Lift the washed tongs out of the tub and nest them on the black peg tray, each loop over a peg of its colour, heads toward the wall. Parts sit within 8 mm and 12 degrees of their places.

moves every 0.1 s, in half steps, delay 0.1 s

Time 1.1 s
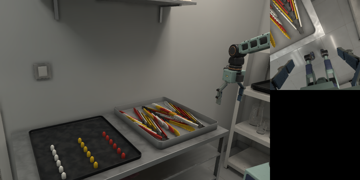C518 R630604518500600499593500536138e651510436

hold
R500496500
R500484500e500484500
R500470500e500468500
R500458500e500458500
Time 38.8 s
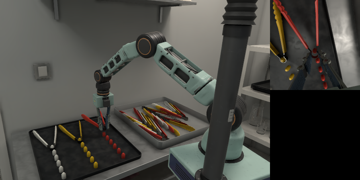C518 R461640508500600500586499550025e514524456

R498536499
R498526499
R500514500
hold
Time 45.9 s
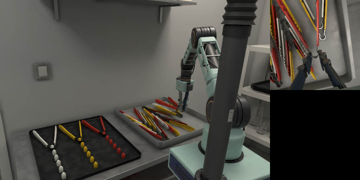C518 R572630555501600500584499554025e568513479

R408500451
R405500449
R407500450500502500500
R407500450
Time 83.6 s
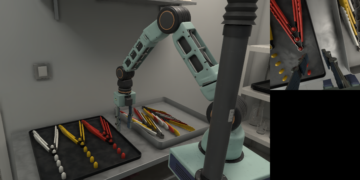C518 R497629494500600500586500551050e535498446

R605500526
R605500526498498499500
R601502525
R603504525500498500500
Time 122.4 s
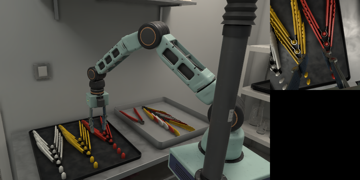C518 R460630493500600500585500552050e518512447

R565500584500498500500
R565500581
R567500583e524506537
R565500581
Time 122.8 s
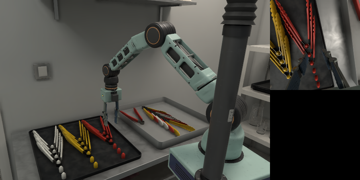C518 R476630514500600500585500553050e524513456

R560502575
R553506564500498500500
R537506546
R525506533
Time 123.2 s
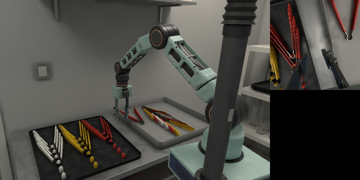C518 R486631525500600500584501554050e529515464

R513506516
hold
hold
hold
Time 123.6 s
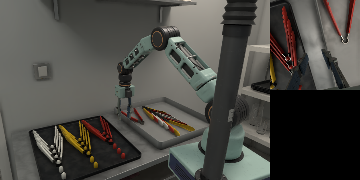C518 R487632527500600500584500554050e529516465

hold
B501496500
B502490500
B504483500
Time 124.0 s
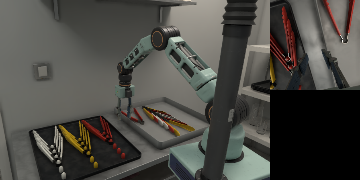C518 R489632528500600500584500554050e531516466

B505477500
B506471500
B507468500
B507467500
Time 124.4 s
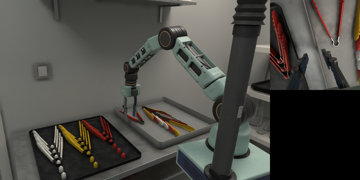C518 R499632535500600500584500554050e540516473

R499500502 B507467500
B507468500
B506472500
B505476500
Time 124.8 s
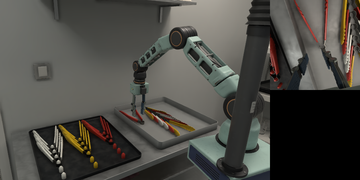C518 R510632543500600500584500554050e552516481

B504483500
B502489500
hold
hold
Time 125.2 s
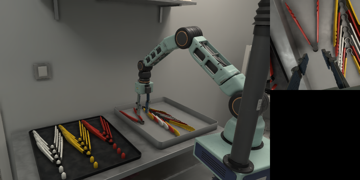C518 R515632546500600500584500554050e557516484

hold
R500500500
hold
hold
R500504500
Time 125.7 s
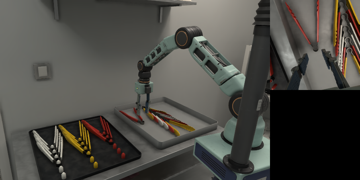C518 R515632546500600500584500554050e557516483

R502522501
R502542501
R502552501
R503554503
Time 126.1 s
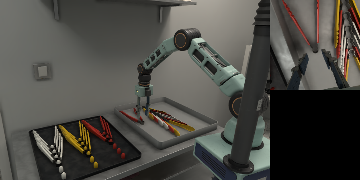C518 R515639546500600500584500554050e555520485

R503548503
R502540501
R500524500
hold
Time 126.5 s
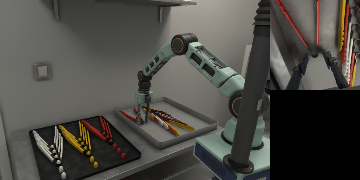C518 R515648546500600500584500554050e554524488

hold
hold
R500500500500500500460
R500500500500500500460
R500500500500500500460
